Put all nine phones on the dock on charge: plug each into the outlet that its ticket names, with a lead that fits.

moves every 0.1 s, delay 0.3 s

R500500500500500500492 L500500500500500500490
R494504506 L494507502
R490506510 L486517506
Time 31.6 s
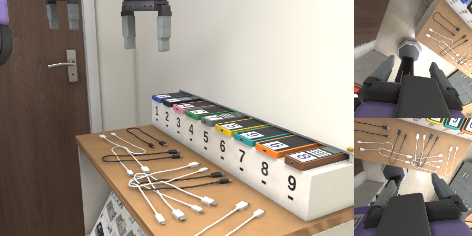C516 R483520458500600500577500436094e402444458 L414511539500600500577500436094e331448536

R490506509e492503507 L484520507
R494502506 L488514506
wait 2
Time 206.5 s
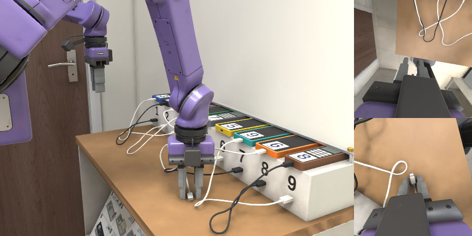C516 R507597430500600500400500495023e483467403 L441558525500600500546500411026e362488552

hold
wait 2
R500485500e495490491
R500469500500499500500e488479483
R500453500500495500500e482471475
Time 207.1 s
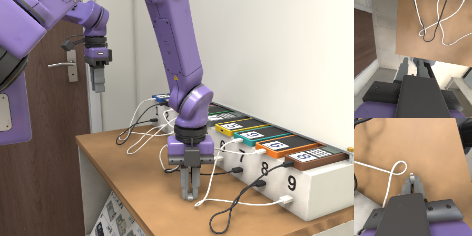C516 R507597430500600500400500495011e483467403 L441558525500600500546500411026e362488552

R500447499500490500500e480470470
R500449499500481500500e483475467
R500456500499472500500e489482466
R501466502499465500500
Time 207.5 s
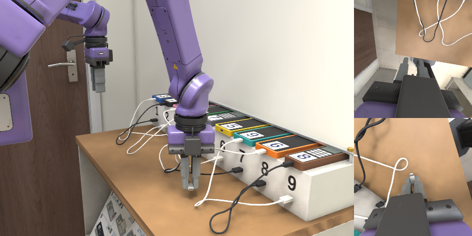C516 R507587431500600500400500492011e478459396 L441558525500600500546500411026e362488552

R502473505499462500500
R504480510500462500500
R506485515500462500500
R508491520500462500500e516512492
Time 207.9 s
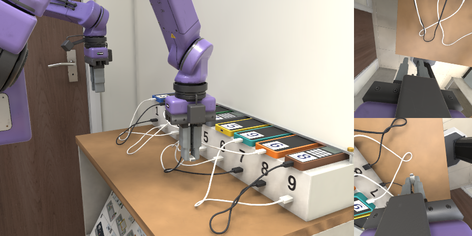C516 R507572431500600500408500460011e475454385 L441558525500600500546500411026e362488552

R509495524500461500500e519515497
R510498527500461500500e521518501
R511499528500462500500e520519504
R511500528500462499500e520520506
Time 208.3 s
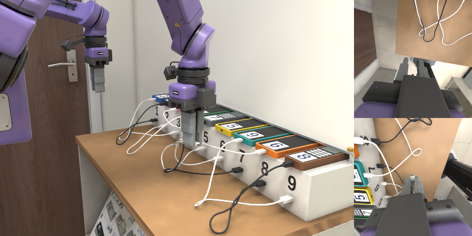C516 R509567436500600500435500424011e479457382 L441557525500600500546500411026e362488552

R511500528500462499500
R510499529500462499500
R510499529501462500500
R510498529501462500500
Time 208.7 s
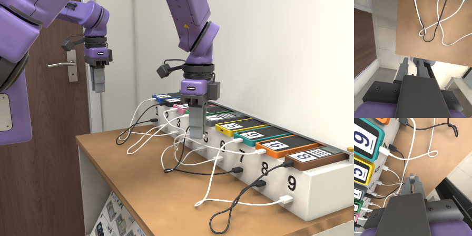C516 R513567445501600500475500403011e486463384 L441557525500600500546500411026e362488552

R511499528501463500500e515523510
R512506524500469499500e514524512
R513513520500476499500
R514515515500486500500
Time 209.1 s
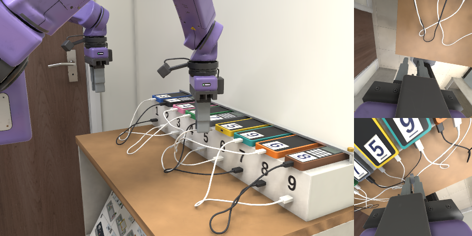C516 R516567455501600500520500402011e491470388 L441558525500600500546500411026e362488552

R515511512
R511506507
hold
hold
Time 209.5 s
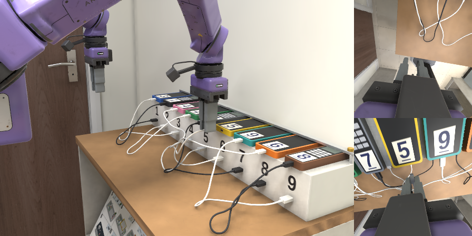C516 R521570462501600500545500411011e495478392 L441558525500600500546500411026e362488552

hold
R501500500
R503500501500500499500
R505501502
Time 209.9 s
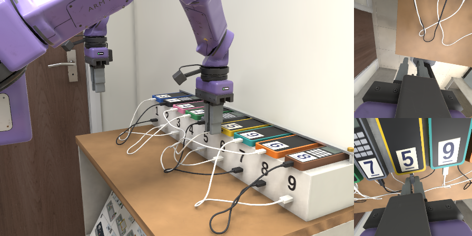C516 R523571463501600500546500411011e495479393 L441557525500600500546500411026e362488552

R506501503
R508500504
R510499505
R511500505
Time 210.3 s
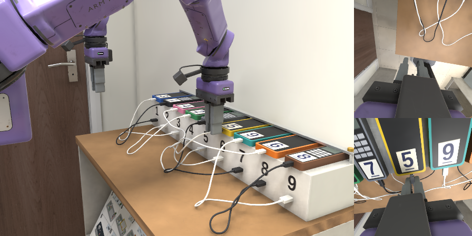C516 R524571464501600500546500411011e495479394 L441558525500600500546500411026e362488552

R512500505501500499500
hold
R508500503
R504500501
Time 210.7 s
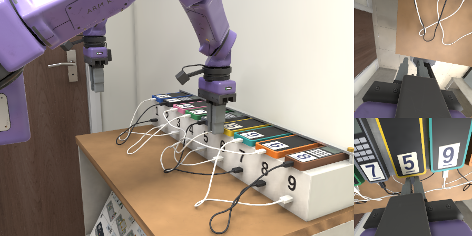C516 R525571465500600500546500411011e496481395 L440557525501600500546500411026e362488552

R499500499
R498500498
hold
hold
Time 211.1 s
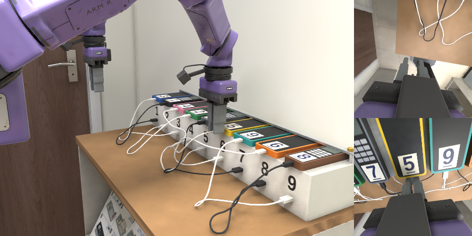C516 R525571465500600500546500411011e496480395 L440557525501600500546500411026e362488552

hold
R499499499500500500514
R499499499500500501512
hold
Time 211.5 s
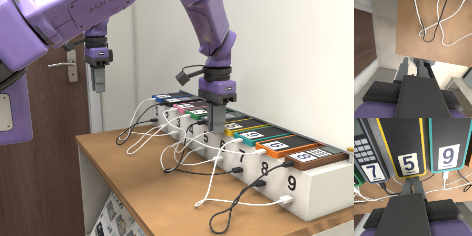C516 R525571465502600501546500411011e495479394 L441558525500600500546500411026e362488552

hold
R499499500500500500504
R492489499500500498500
R482478498501500496515e491479488
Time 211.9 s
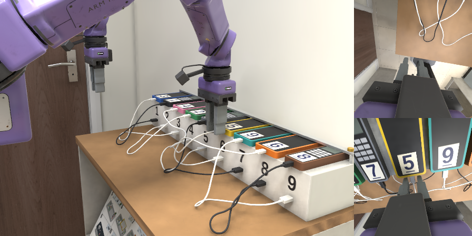C516 R525571464501600501546500411023e495479394 L441557525500600500546500411026e362488552

R464473496503500493500
R446475496506500489516
R434479496507500486500e462451488
R429481496508500485515
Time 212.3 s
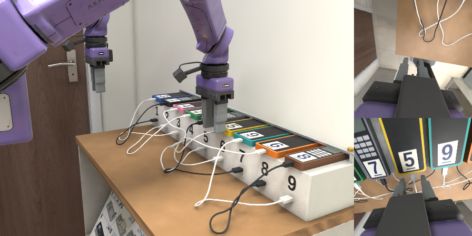C516 R521567464504600502546500411042e493473391 L441558525500600500546500411026e362488552

R429482495507500486500
R433483495507500487507e441457504
R444487495506500489500e447467505
R457490496504500491500e461479502
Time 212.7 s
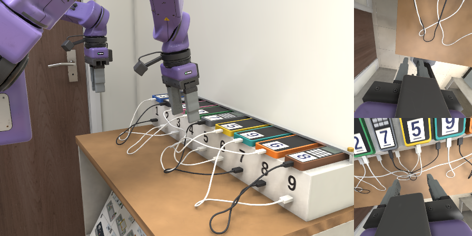C516 R500559463520597511546500411073e478456388 L441558525500600500546500411026e362488552

R474495497e479490501
R488497499501500498500
hold
hold
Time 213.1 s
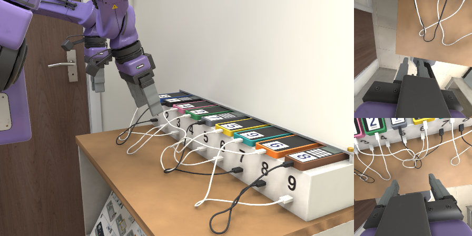C516 R481555461533593517546500411080e463447389 L440557525500600500546500411026e362488552

hold
hold
R500500500
hold
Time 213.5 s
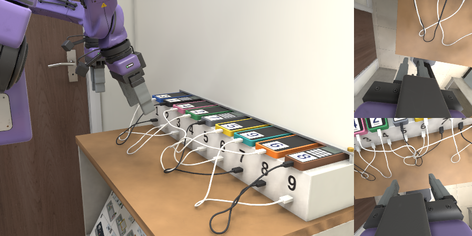C516 R480555461534593517546500411080e462447389 L441558525500600500546500411026e362488552

hold
hold
hold
hold
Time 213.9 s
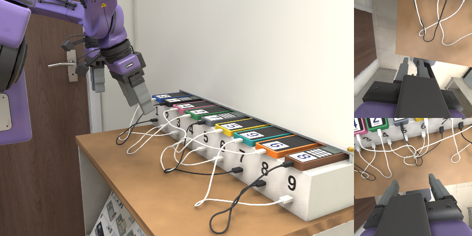C516 R480555461534593517546500411080e462447389 L441558525500600500546500411026e362488552

hold
hold
hold
hold
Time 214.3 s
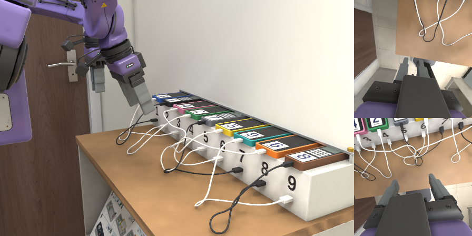C516 R480555461534593517546500411080e462447389 L441558525500600500546500411026e362488552

hold
hold
hold
hold
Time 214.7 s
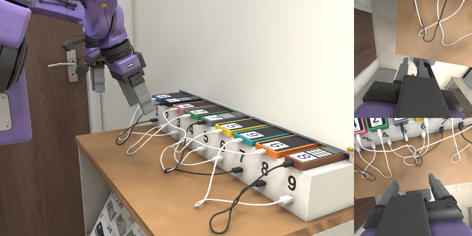C516 R480555461534593517546500411080e462447389 L441558525500600500546500411026e362488552

done
